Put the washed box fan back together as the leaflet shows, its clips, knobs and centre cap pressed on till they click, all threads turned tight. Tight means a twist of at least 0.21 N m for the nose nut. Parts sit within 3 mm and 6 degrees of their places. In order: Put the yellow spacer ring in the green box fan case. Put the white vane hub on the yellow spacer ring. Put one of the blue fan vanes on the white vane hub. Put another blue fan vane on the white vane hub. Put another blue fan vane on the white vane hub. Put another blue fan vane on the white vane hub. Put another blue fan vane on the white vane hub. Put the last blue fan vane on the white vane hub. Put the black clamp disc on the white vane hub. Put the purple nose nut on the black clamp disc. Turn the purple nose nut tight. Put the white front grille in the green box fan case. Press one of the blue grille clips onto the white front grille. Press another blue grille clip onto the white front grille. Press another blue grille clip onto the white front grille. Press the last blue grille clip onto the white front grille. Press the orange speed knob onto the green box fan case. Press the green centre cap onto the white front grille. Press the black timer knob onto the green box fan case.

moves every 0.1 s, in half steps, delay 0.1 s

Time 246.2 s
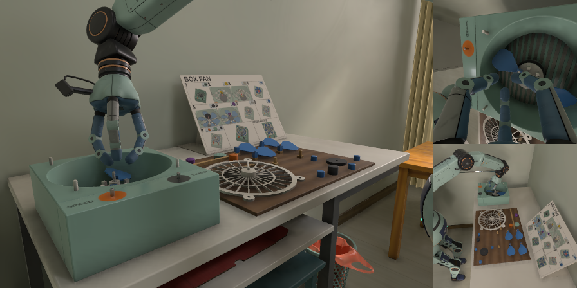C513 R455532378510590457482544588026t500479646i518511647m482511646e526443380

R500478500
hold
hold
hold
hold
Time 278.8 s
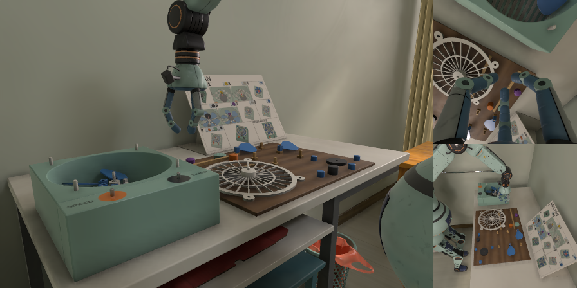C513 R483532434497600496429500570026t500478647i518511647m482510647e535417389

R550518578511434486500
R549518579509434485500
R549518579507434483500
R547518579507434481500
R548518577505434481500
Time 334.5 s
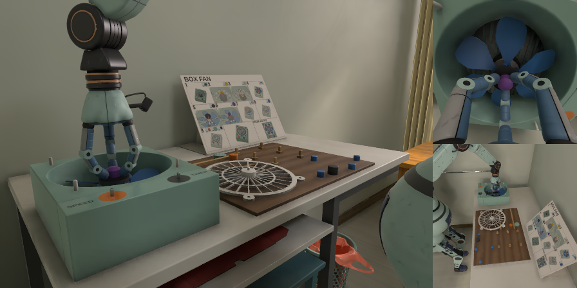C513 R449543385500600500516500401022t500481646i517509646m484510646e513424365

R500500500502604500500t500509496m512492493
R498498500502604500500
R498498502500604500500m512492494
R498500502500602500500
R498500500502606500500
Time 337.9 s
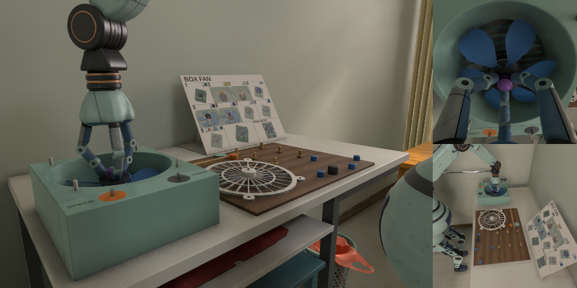C513 R449544385500600500600500506028t500478646i519511646m480511647e513425365

R500500498500456500500
R500500498500416500500m499501499
R500500500500398500500
R500500500498396500500
R500500500498396500500t500499500i501500500
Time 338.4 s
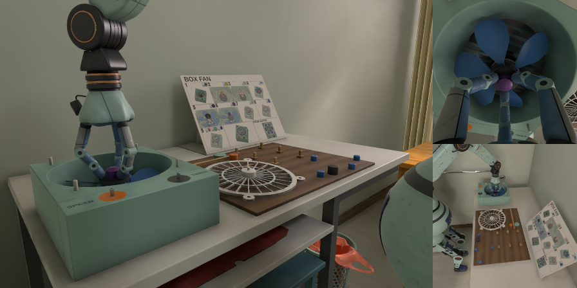C513 R449544385500600500577500564029t500478646i519511646m479511646e513424365

R500500502500396500500
R500500500500396500500t500499501i502501501m500501501
R500500500498396500500t500499501
R500500500498396500500
R500500500500396500500
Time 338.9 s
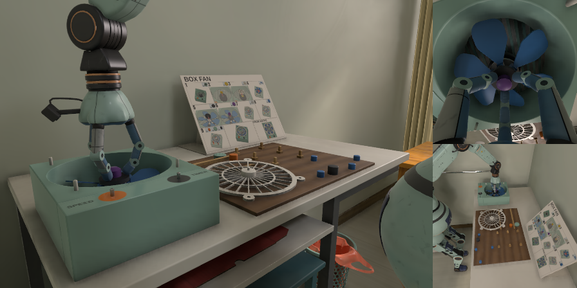C513 R449544385500600500489500599032t500476647i521512647m479513647e513425365

R500500500500396500500
R500500500498396500500
R500500500498396500500
R500500500500396500500
R500500500500396500500
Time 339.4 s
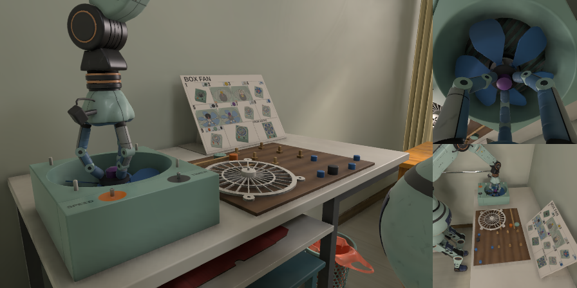C513 R449544385500600500411500545032t500476647i521512647m479513647e513424365

R500500500498394500500
R500500500498396500500
R500500500500396500500
R500500500500396500500
R500500500500396500500
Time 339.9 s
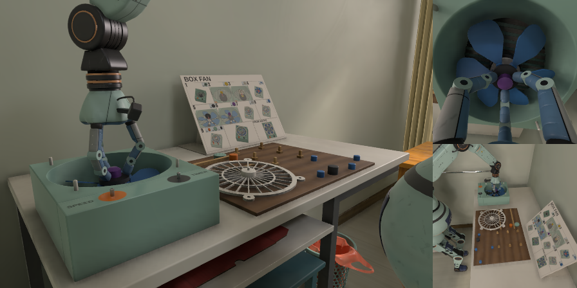C513 R449544385500600500414500450032t500476647i521512647m479513647e513424365

R500500500500394500500
R500500500500396500500
R500500500500396500500
R500500500500396500500
R500500500498396500500
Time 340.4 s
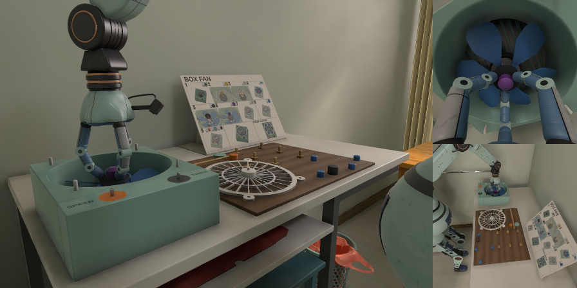C513 R449544385500600500495500400032t500476647i521512647m479513647e513424365

R500500500498396498500
R500500500500396500500
R500500500500404500500
R500500500500438500500
hold
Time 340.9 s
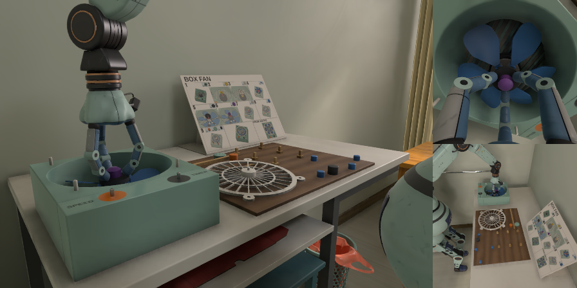C513 R449543385500600500577500436032t500476647i521512647m479513647e513425365

hold
hold
hold
R500498500t500506500i495497500m505497500
hold
Rt500506500i495497500m505497500
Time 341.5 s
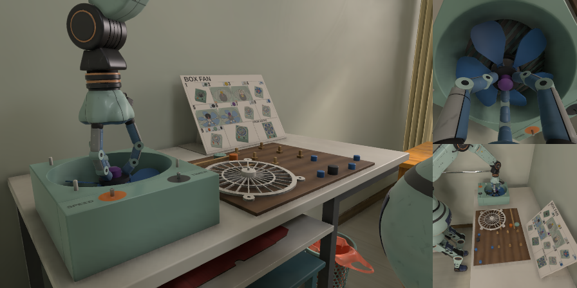C513 R449543385500600500579500439025t500480647i518511647m482511647e513424365

Rt500501499m501499499
Rt500505498i494496497m506496497
Rt500509496i489493494m512493494
R500500500500506500500
R500500500500544500500i490494495m511494495
R500500500500584500500i490495495m510494495
R500500500502600500500i489495494
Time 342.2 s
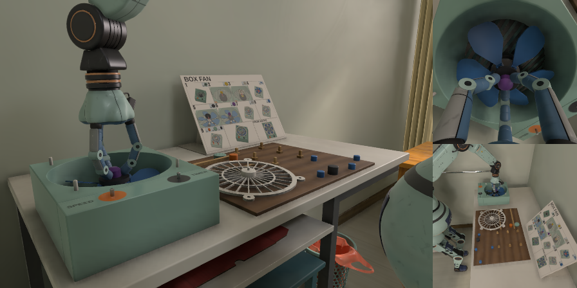C513 R449543385500600500563500422022t500482647i517509647m484511647e513424365

R500500500502602500500t500509496i487495494m511492494
R500500500500606500500t500510495i485494493m512491493
R500500500500604500500t500511495i485494492m513491493
R498500500502604500500
R498500500502604500500
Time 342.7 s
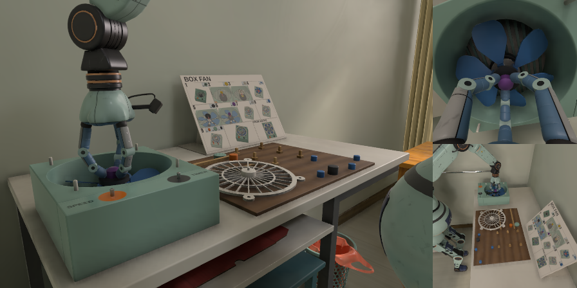C513 R449544385500600500470500405021t500482646i517509646m484510646e513424365

R498500500500604500500m512491493
R498500500500604500500
R498500500502604500500
R498500500502604500500
R498500502500604502500i484495493
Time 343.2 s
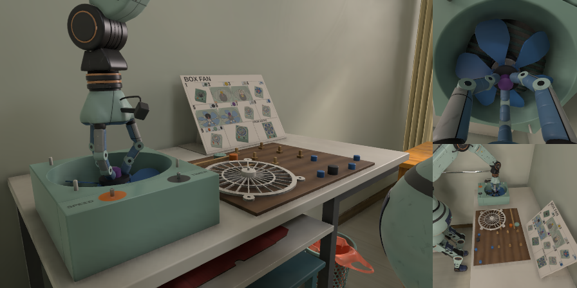C513 R450544385500600500404500473021t500482646i517508646m484510646e513424365

R498500502500604502500
R498500502502606500500
R496500501502604500500
R498500502500604500500
R497500504500604500500
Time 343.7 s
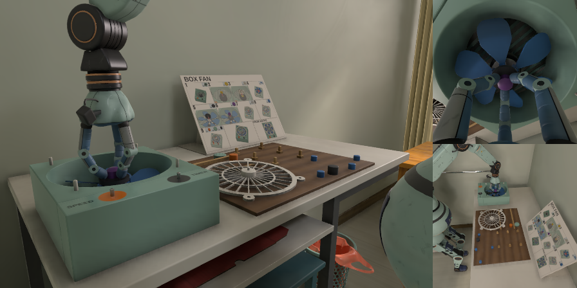C513 R449544385500600500424500565021t500481647i516508646m484509646e513424365

R497500504502604500500
R500500502502604500500
R500500502502606500500
R499500504502604500500
R500500502502604500500
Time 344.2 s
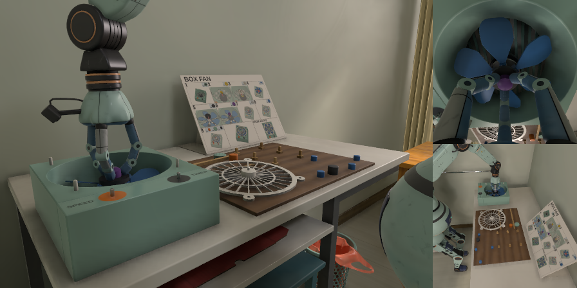C513 R449544385500600500514500599021t500481647i516509646m483509646e513425365

R500500502502606500500
R500500502502604500500
R502500502502604500500
R502500502500604500500i486495494
R502500502500596500500
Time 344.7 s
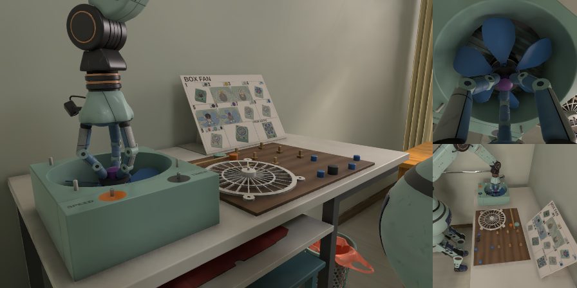C513 R449544385500600500591500543021t500482646i516509646m483509646e513424365

R502500500502562500500
R500500500
hold
Rt500508497i491497496m510495496
Rt500506497i493497497m507496497
Rt500502499i497499499m503498499
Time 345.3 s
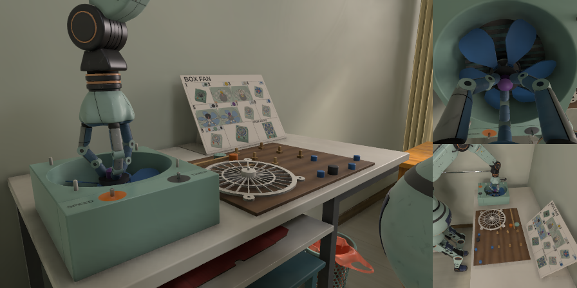C513 R449544385500600500600500507024t500481647i517510647m482510647e513424365

Rt500499500i501500500m499500500
Rt500497500i502501500m497501500
Rt500496500i503502500m496502500
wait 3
R500500500498494500500i501501500m499501500
R500500500498456500500
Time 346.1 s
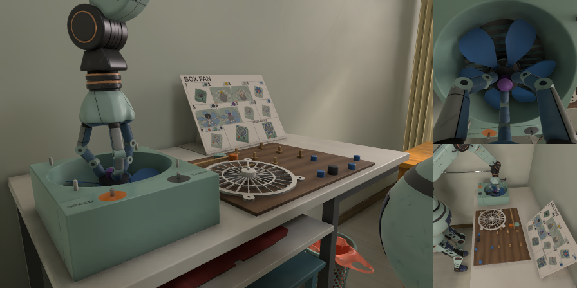C513 R449544385500600500600500508031t500477647i519511647m478511647e513424365

R500500500500416500500m501500500
R500500500500400500500
R500500500500398500500
R500500500498396500500i501500500
R500500500498396500500
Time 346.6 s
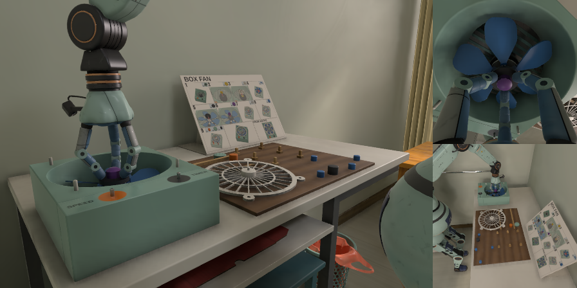C513 R449544385500600500563500578031t500477647i520512647m479512647e513424365

R500502500500396500500
R500500500500394500500
R500500500498396500500t500499500
R500500500498396500500
R500500500498396500500
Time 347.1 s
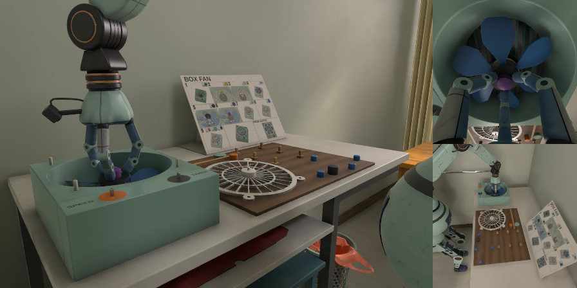C513 R449544385500600500469500595032t500476647i520512647m479512647e513424365

R500500500500396500500
R500500500500396500500
R500500500498394500500
R500500500498396500500
R500500500500396500500
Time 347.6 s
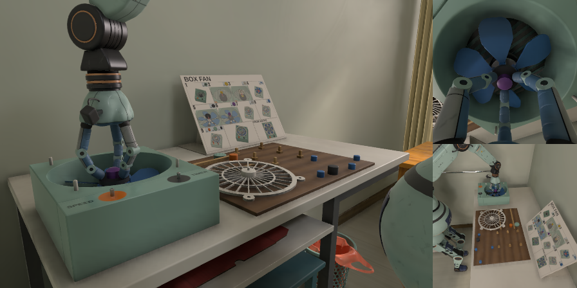C513 R449544385500600500403500526032t500476647i521512647m479512647e513424365

R500500500500396500500
R500500500500396500500
R500500500498396500500
R500500500498398500500m500501500
R500502500500396500500
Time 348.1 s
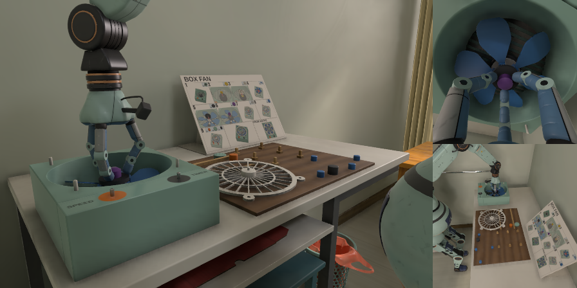C513 R449544385500600500425500433032t500476647i521512647m479512647e513424365

R500500500500396500500
R500500500500396500500
R500500500500396500500
R500500500500396500500
R500500500498394500500
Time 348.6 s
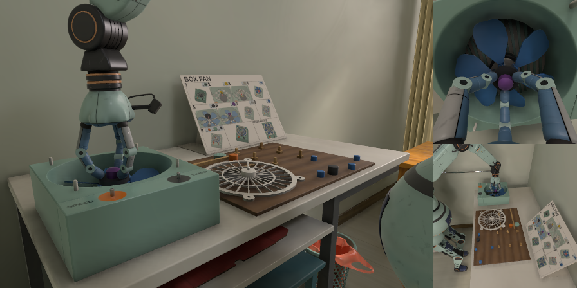C513 R449544385500600500515500401032t500476647i521512647m479512647e513424365

R500500500498396500500
R500500500500404500500
R500500500500442500500
R500500500500478500500
hold
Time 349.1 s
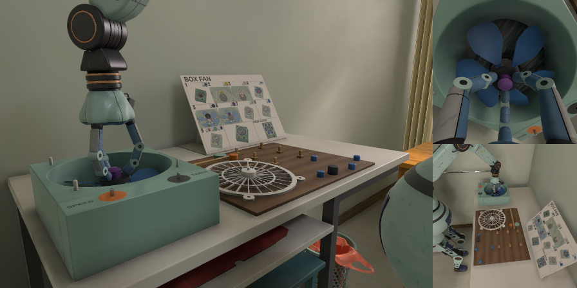C513 R449544385500600500579500439032t500476647i521512647m479512647e513424365

hold
hold
R500498500t500505500i496497500m504497500
hold
Rt500505500i495497500m504497500
Rt500505500i495497500m501500500
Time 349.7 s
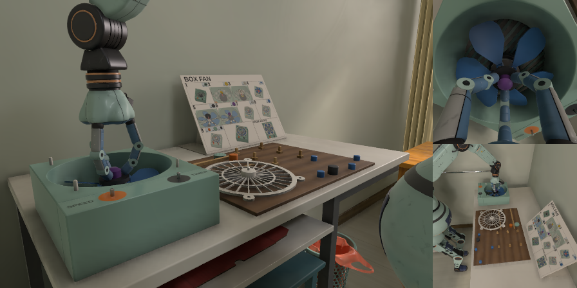C513 R449543385500600500580500439024t500480647i517510647m482510647e513424365

Rt500502499i497499499m503498499
Rt500506497i492496496m509495496
R500502500500508500500t500508496i490494494m512493494
R500500500500544500500m511494495
R500500500500584500500t500507497m510494495
R500500500502600500500t500508497i489495495
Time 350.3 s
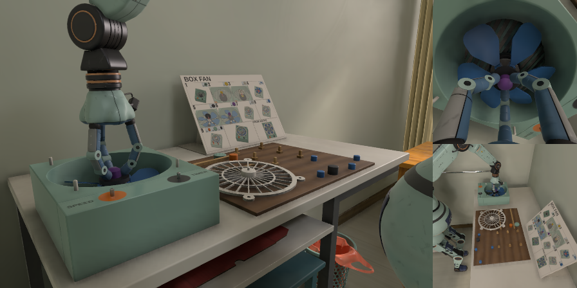C513 R449544385500600500556500417022t500481646i517509647m483510646e513424365

R500500500502604500500t500509496i488495494m511493494
R500500500500604500500t500510495i486494493m512492493
R498500500500606500500m512491493
R498500500500606500500
R498498500502604500500
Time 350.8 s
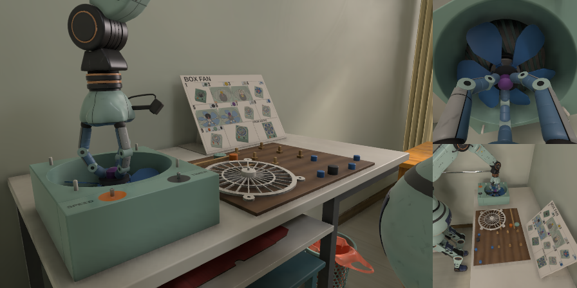C513 R449544385500600500460500408021t500481646i517509646m484510646e513424365

R498498500502604500500i485494493m512492494
R498500500500606500500
R498500502500604500500
R498500502502604500500
R498500502502604500500
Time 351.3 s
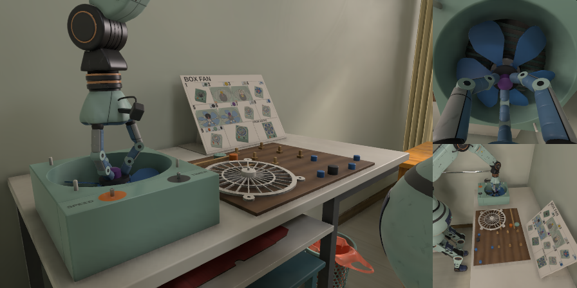C513 R449544385500600500402500483021t500481646i517508646m484509646e513425365

R498500502500604500500
R498500502500604500500
R498500502502606500500
R500500502502606500500
R500500502502604500500
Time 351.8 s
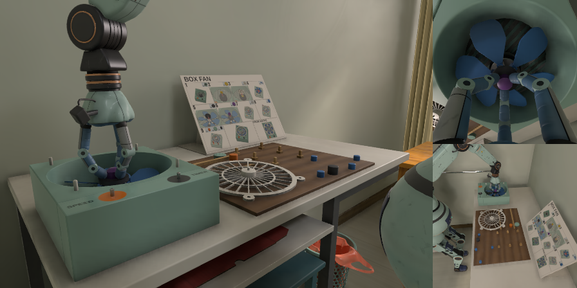C513 R449544385500600500432500573021t500481646i516508646m483509646e513425365

R500500502502604500500
R500500502502604500500
R500500502502604500500
R500500502502604500500
R500500502500604500500
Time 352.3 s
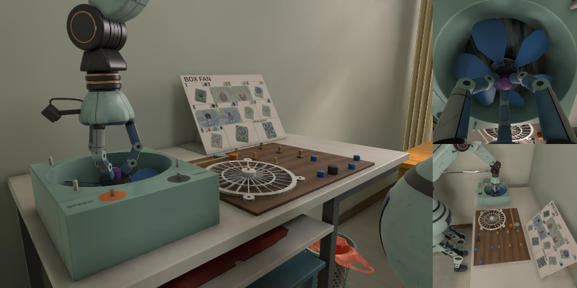C513 R449544385500600500524500597021t500481646i516508646m483509646e513425365

R500500502500604500500
R500500502502606500500
R500500502502604500500
R500500502502604500500
R500500500502598500500
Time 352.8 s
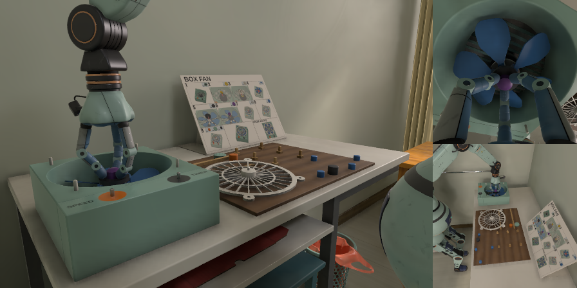C513 R449544385500600500594500533021t500481646i515509646m483509646e513425365

R500500500500562500500
hold
Rt500509497i489495495m511494495
Rt500507497i491496495m509495496
Rt500505498i493497497m507496497
Rt500502499i497499499m502498499
Rt500499500i501500500m499500500
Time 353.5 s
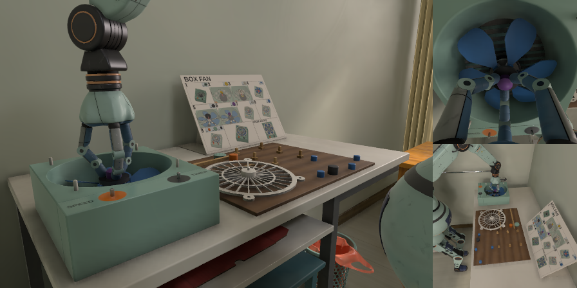C513 R449544385500600500600500507025t500480646i517509647m481510647e513425365

Rt500497500i502501500m498501500
Rt500497500i503502500m497502500
Rm498501500
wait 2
R500500500500494500500
R500500500500456500500
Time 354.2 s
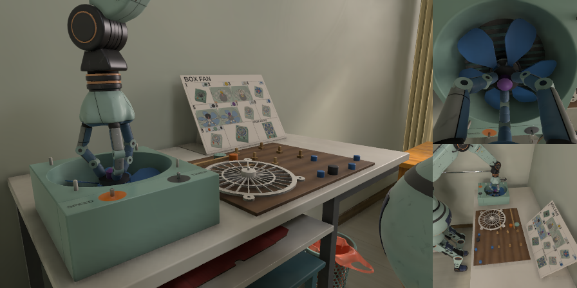C513 R449544385500600500600500509030t500477646i519511647m479511647e513425365

R500500500500416500500
R500500500500398500500
R500500500500396500500
R500500500498396500500
R500500500498394500500
